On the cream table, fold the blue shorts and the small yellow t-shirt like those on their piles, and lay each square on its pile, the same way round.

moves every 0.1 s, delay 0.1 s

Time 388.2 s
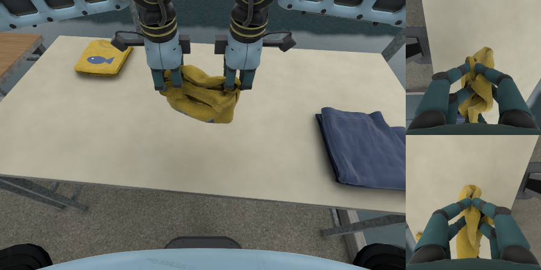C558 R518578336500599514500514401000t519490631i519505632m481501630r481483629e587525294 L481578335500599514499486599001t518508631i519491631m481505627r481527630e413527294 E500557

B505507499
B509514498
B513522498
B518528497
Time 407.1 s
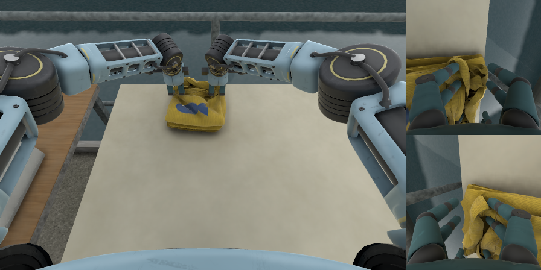C558 R511624387500588547501547412048t519468631i519532631m481532631r481468631e558552306 L476624387501589546499454589048t518532631i519468631m481469631r481532631e431552304 E500557

R500503491 L500505490m500494501
R500502488m500504501 L500505487
R500502486 L500504485m500490501
R501502487i500503500m500507501 L500503485i500495501m500488501
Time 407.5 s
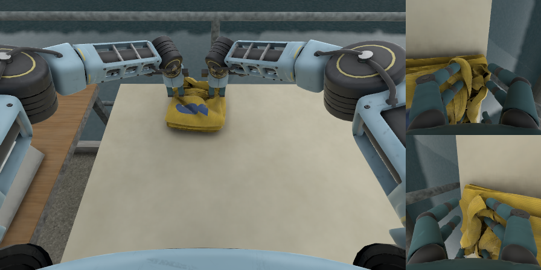C558 R511625384500588547501547412045t519468631i519529631m481528631r481468631e560550305 L476625384500588547499453588046t518532631i519470631m481474631r481532631e428551303 E500557

R501502489i500504500m500508501 L500503488m500486501
R501502493m500509501 L500503492i500495501m500486501
Ri500505500 Li500495501m500485501
Rm500509501 L500504497m500485501
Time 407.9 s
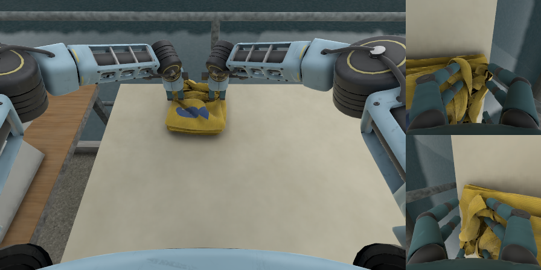C558 R511625381499588547500547412046t519468631i519530631m481529631r481468631e562549305 L476624381500588547499453588048t518532631i519468631m481472631r481532631e426550303 E500557

Rm500510501 Lm500484501
Ri500505501
Rm500511501 Lm500483501
R500502497 Li500495500m500482501
R500502495m500512500 L500504495m500481500
R500503493 L500504493i500494500
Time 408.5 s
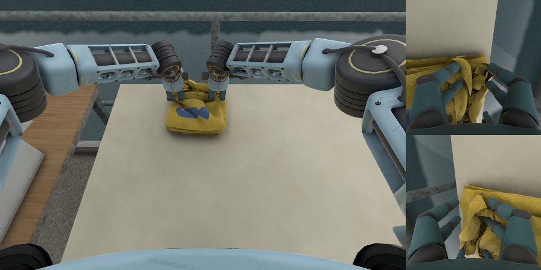C558 R511625381499588547500547412047t519468631i519531631m481530631r481468631e563549305 L476624380500588547499453588047t518532631i519469631m481472631r481532631e425550302 E500557

R500503492i500504500m500511500 L500504490m500481500
R500503490 L500505488
R500503488m500510501 L500505486i500497500m500483501
R500503487 L500505485m500483501
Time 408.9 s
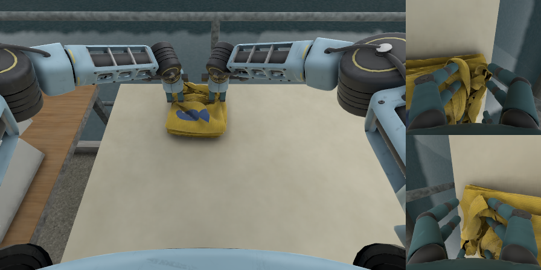C558 R511625379500588547501547412048t519468631i519533631m481532631r481468631e564548305 L476624378501588547499453588050t518532631i519466631m481468630r481532631e424549302 E500557

R501503487m500510501 L500505485i500498500
R501503488m500510501 L500505485i500499501
R500504487i500502501 L500505485
R500504488 L500505485i500500501
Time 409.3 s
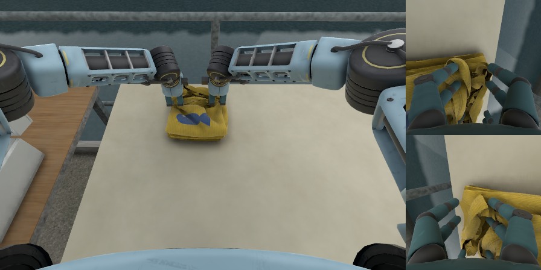C558 R511624376499588547501547412049t519468631i519534631m481533631r481468631e566546305 L476624374501588547499453588050t518532631i519466631m481468631r481532631e421548302 E500557

R500504489i500501501 L500505488
R501503492m500510501 L500505490e500497500
R501503495 Li500499500e503497501
Li500499500
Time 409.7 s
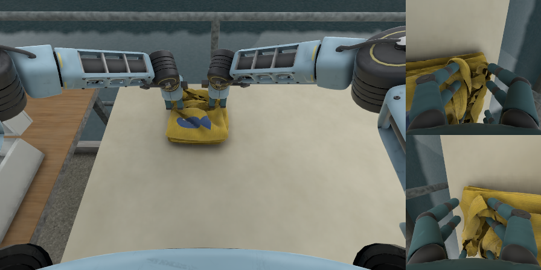C558 R511625373499588547501547412048t519468631i519532631m481532631r481468631e568545305 L476624370501588547499453588049t518532631i519467632m481468631r481532631e419547301 E500557

Ri500502500 L500505498500500501500
R500503498 L500505498i500499500m500482501
hold
Rt500501500i500501500m500508501r500501500 Lt500499500i500501499m500485501r500499500
R500500498t500505500i500495499m500498500r500505500 L500502498t500495500i500505500m500501501r500495500
R500494498499500499500i500495500m500496500 L500496497499500501500i500505500m500504500
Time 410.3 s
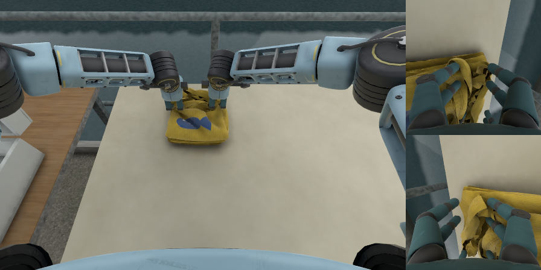C558 R511624372499588547500547412047t519468631i519532631m481531631r481468631e568545304 L476624369500588547499453588048t518532631i519468631m481469631r481532631e420546301 E500557

R501485498497500499500t500505500i500495500m500495500r500505500 L500487497497500501500t500495500i500505500m500505500
R501475497495500500500t500505500i500495500m500495500r500505500 L500477498495500501500t500495500i500505500m500505500r500495500
R503469495493500500500t500504500i500495500m500495500r500505500 L498469498493500500500t500496500i500505500
R506466493490500500500i500495499m500496499r500504499 L495467498490500500500t500497500m500503500r500495500
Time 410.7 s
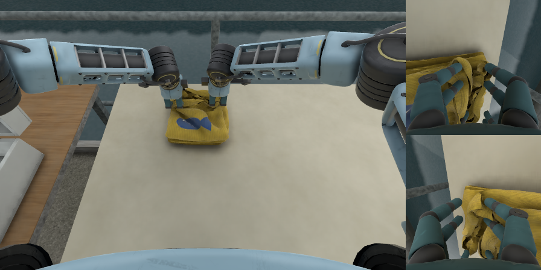C558 R511621371500590544501544410036t519474631i519527631m481527631r481473631e569543303 L476621368500590544499456590037t518526631i519473631m481474631r481528631e419544300 E500557

R509471492489500500500t500509498i500485496m500485496r500515496 L493470499490500500500t500497499i500505499m500506499r500495499
R510477493490500500500t500504499i500494499m500494499r500505499 L492477500490500500500t500492498i500512496m500513496r500488497
R508485495493500500500t500509498i500488497m500488497r500512497 L494485500493500500500t500500501i500499500m500501500r500499500
Rt500496501i500507502m500506502r500494502 Lt500502501i500497501m500497501
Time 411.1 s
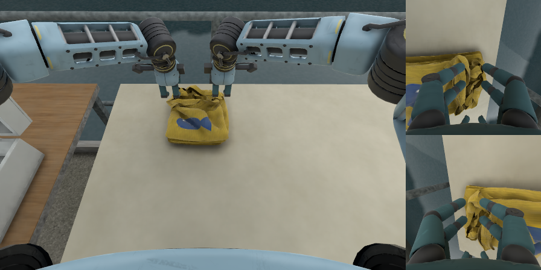C558 R514611369500594534501534406019t519481630i519516629m481517629r481483629e571539303 L474611368500594534499466594026t518522630i519479630m481480630r481521630e419540300 E500557

Lt500504501i500494502
Lr500503501
hold
hold
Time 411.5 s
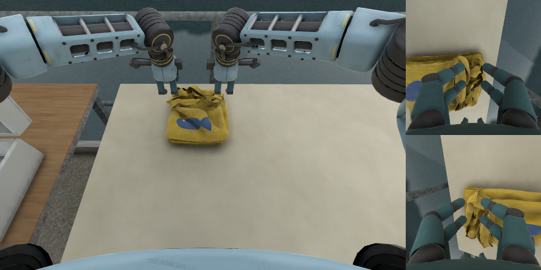C558 R515609368500595531501531405027t519478631i519521631m481521631r481479631e572538302 L473609368500595531499469595030t518523631i519477631m481478631r481522631e419540300 E500557

R496500502498500502500t500494500i500506500m500506500r500494500 L504500504499500498500t500505500i500495500m500495500r500506500
R491501505496499504500 L509500509497501496500
R486503509494499507500 L516502516494501494500m500495500
R483505512493499508500 L520505520492502492500r500502500
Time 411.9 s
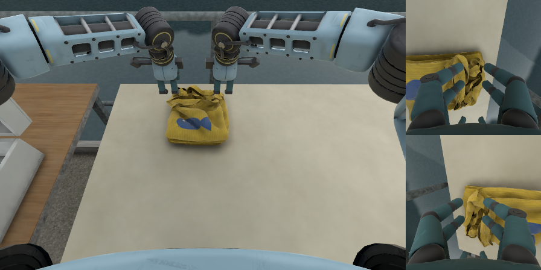C558 R514609369498596529501529404036t519473631i519526631m481526631r481474631e571539303 L474609369502596529499471596036t518526631i519474631m481474631r481526631e420541300 E500557

R484507512492499510500 L518508519492502490500
R488510510492498510500 L515511515492502490500
R493517506494499507500 L509516509495501492500
R496523503497499504500 L505523505
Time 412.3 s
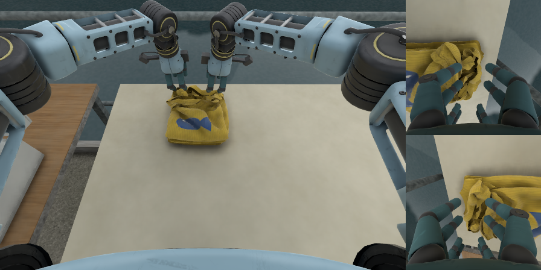C558 R508611373488597520499520402040t519472631i519528631m481528631r481472631e564545304 L480612376512597520498480598040t518528631i519472631m481472631r481528631e429547303 E500557

R498528501 L502528502
R498529501501500500500 L501529502
R499523506504501500500 L501523504504499500500
R500515511507501500500 L500515508507499500500
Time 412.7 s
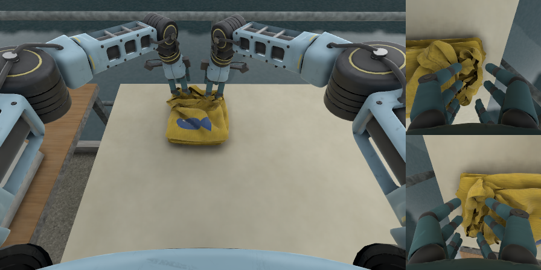C558 R507620374484597517500517401040t519472631i519528631m481528631r481472631e561551304 L482620378516597517498483599040t518528631i519472631m481472631r481528631e433553303 E500557

R500506516509501500500 L500507511509499500500
R501502516509500500500 L500502511508500500500
R501500511 L500500508506500500500
hold
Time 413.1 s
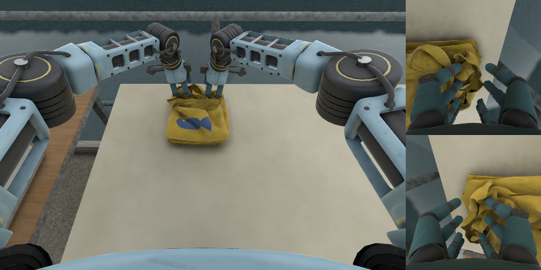C558 R507624379485596525499525403040t519472631i519528631m481528631r481472631e559554304 L482624381516596525497475597040t518528631i519472631m481472631r481528631e434555303 E500557

hold
R500499499
hold
hold
hold
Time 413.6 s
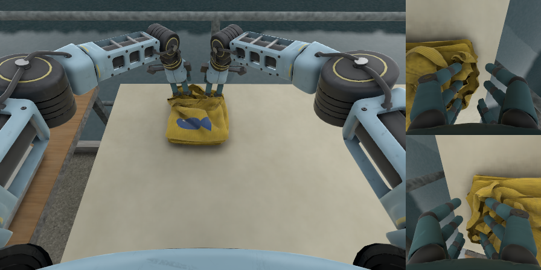C558 R507624381485595527499527404040t519472631i519528631m481528631r481472631e558554304 L482624383516595528497472596040t518528631i519472631m481472631r481528631e434555303 E500557

hold
R501499503503501500500 L500499502503499500500
R501499508506501500500 L500499506506499500500
R500499515511501500500 L499499512510499500500
R500499519514501501500 L499500517514499500500
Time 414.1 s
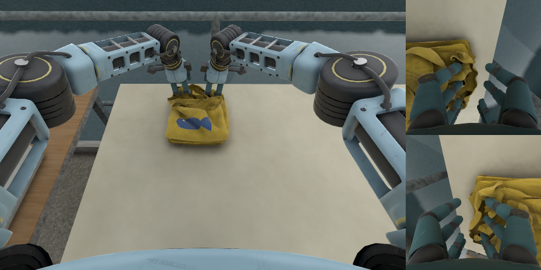C558 R507624384485593532498533405040t519472631i519528631m481528631r481472631e558554304 L482624385515593533496467594040t518528631i519472631m481472631r481528631e434555303 E500557

R500499523516501500500 L499500520516499500500
R501499524517501500500 L500500521517499500500
R501499525517501500500 L500499522517499500500
R501500524517501500500 L500499523517499500500
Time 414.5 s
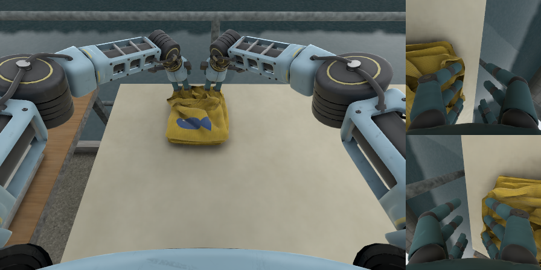C558 R507624392485587547497547412040t519471631i519528631m481528631r481472631e557555304 L482624392515587547495453588040t518528631i519472631m481472631r481528631e433555303 E500557

R500499521515501501500 L500498520515499500500
R500498515512501501500 L500497515512499500500
R500497508508501501500 L500497508508499500500
hold
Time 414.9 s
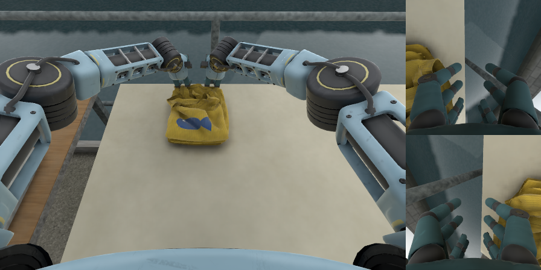C558 R507624399485578561496561421040t519471631i519528631m481528631r481472631e555557304 L482624399514578561495439579040t518528631i519472631m481472631r481528631e435556303 E500557

hold
hold
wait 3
R501499497 L501499497
hold
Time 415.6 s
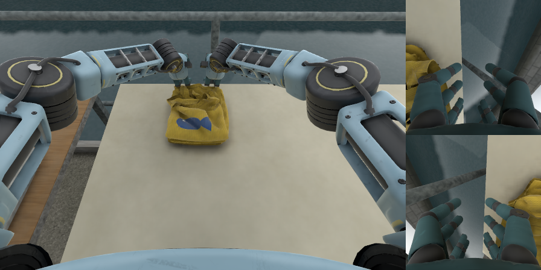C558 R507623400485577562495563422040t519471631i519528631m481528631r481472631e555557304 L481623400514577563494437578040t518528631i519472631m481472631r481528631e435556303 E500557

hold
hold
R502488496498500499500t500504500i500495500m500495500r500505500 L497488497498501501500t500495500i500505500m500505500r500495500
R503477494496500497500 L493476495496501503500
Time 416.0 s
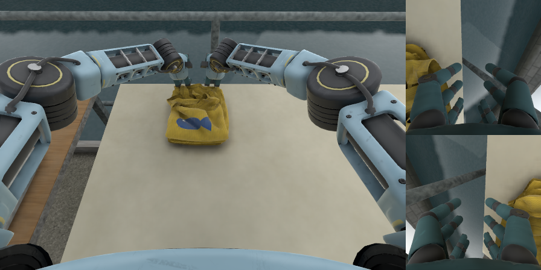C558 R507623400485577562495562422040t519472631i519528631m481528631r481472631e555557304 L482623399514577563494437578040t518528631i519472631m481472631r481528631e435556303 E500557

R504466491493501496500t500504500i500495500 L490465491493502505500t500495500i500505500m500505500
R504462487490501495500t500504500i500496500m500496500r500504500e500477501 L488463486491504508500t500499500i500501500m500502500r500499500
R503467481488501496500t500502499i500496499m500496499r500504499e499478500 L487469480489509509500t500494499i500509498m500510498r500491498
R503474476486500497500t500509498i500486496m500486496r500514496 L487477475487513510500t500498500i500502500m500502500r500498500
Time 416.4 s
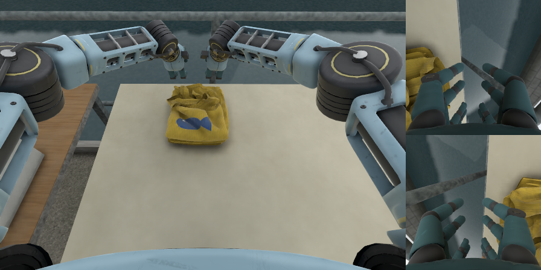C558 R508613397489582556497556417030t519477631i519523631m481523631r481477631e557551304 L478613397511582556500444583030t518523631i519477631m481477631r481523631e432551303 E500557

R502482470484500498500t500503500i500495499m500495499r500505499 L487484470486515510500t500494498i500510497m500510497r500491497
R501486466483499498500t500509498i500486496m500486496r500514496 L488488466485516510500t500501501i500498501m500498501r500501501
R500489463483499498500t500497501i500506502m500506502r500494502 L490491462485517510500i500498501
R499491462484499498500t500497501 L490493461485517510500
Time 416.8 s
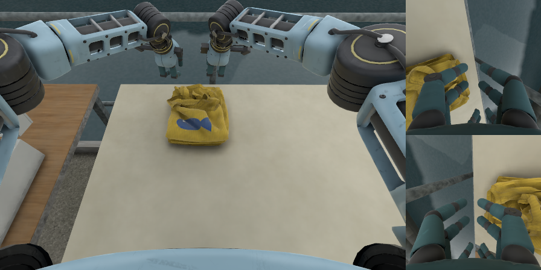C558 R508607386492592539499539408012t519484629i519512628m481512628r481488628e560544304 L474608385509592539523460589023t518520631i519481630m481481631r481519630e425544302 E500557

R499494464484500499500r500491503 L492495461485518509500t500501500r500502501
R498497467485500499500 L493498463486518509500m500499500
R498501470485500499500 L495502466486519508500
R498504473486500499500 L495507468487520507500
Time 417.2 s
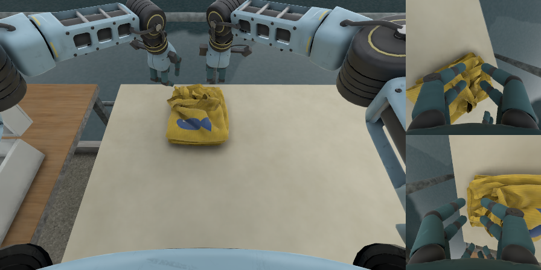C558 R508606376493597524500524403025t519479631i519521631m481520631r481480631e562542304 L471607374506597524542475587026t518521631i519479631m481479631r481520631e422542301 E500557

R497508474487500499500 L496512469487520506500
R497510476488500499500 L496515470488520506500
R497511479489499499500 L498515474490517505500
R499509484491499499500 L499512480492514504500
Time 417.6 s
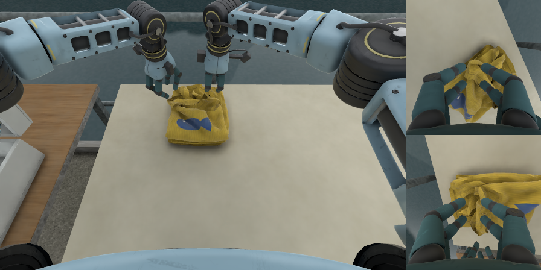C558 R507609366494599508500508400025t519479631i519521631m481521631r481479631e560544304 L470612363502600508565493576026t518521631i519479631m481479631r481520631e420544300 E500557

R500506490 L500507488
L500503494
L500501497499501501500
hold
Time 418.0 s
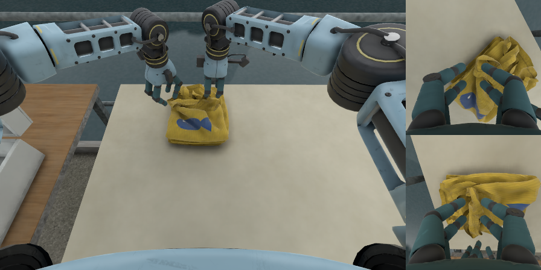C558 R507611364495600504501504400026t519479631i519521631m481521631r481479631e560545304 L470614360501600504570497571026t518521631i519479631m481479631r481520631e420544300 E500557

hold
L500499499
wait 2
R500500500 L500499500
hold
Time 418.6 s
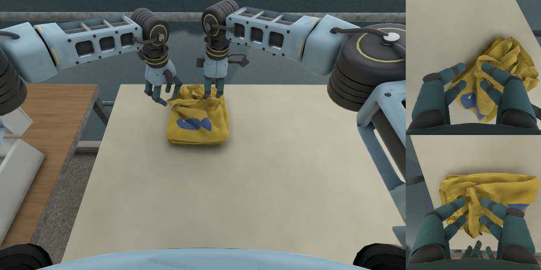C558 R507611364495600503501504400025t519479631i519521631m481521631r481479631e560545304 L469614360500600503570498571026t518521631i519479631m481479631r481520631e420544301 E500557

hold
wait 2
R502499498500498501500 L501501499500501500500
R503500498500496503500 L502503500499503500500
R505503498500493506500 L503506501499505500500
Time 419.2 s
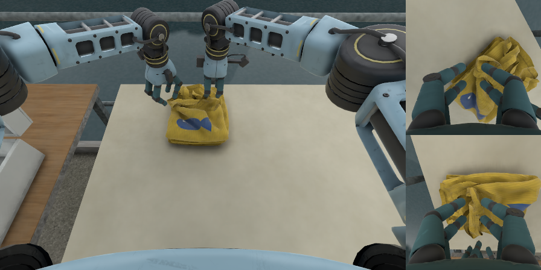C558 R507611364495600503502504400026t519479631i519521631m481521631r481479631e559545304 L469614360500600503570498571026t518521631i519479631m481479631r481520631e421544301 E500557

R506506498500490508500 L503508501499507500500
R505508498500488510500 L503510501499507500500
R504510498500487510500 L502512501499508500500
R503512499500488510500 L502513501498507500500
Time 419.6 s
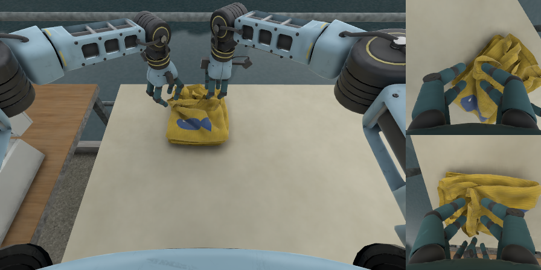C558 R508613364486599502511504401026t519479631i519521631m481521631r481479631e564547304 L470617361500600502575499566026t518521631i519479631m481479631r481520631e422546301 E500557

R502513499499489510500 L501514500499507500500
R501516499497491509500 L502515500499505500500
R500517499495493509500 L501516500
R499517499494496508500 L501514500
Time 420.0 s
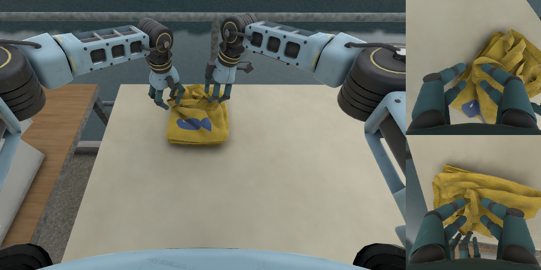C558 R508617364475597498524505403026t519479631i519521631m481521631r481479631e567551304 L471622361500600500580500560026t518521631i519479631m481479631r481520631e425549302 E500557

R499515498495497506500 L500511499
R499509498 L500507499
R500504498
hold
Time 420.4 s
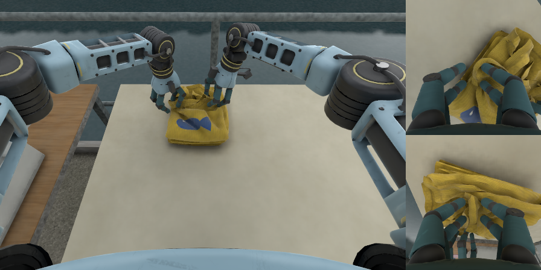C558 R508622364468594491528501404026t519479631i519521631m481521631r481479631e565556304 L471626362500600500581500559026t518521631i519479631m481479631r481520631e426552302 E500557

Lr500501500
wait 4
Rt500504500i500496500m500496500r500505500 Lt500496500i500505500m500505500r500496500
Lr500495500
Rt500504500i500495500m500496500r500505500 Lt500496500i500505500m500505500
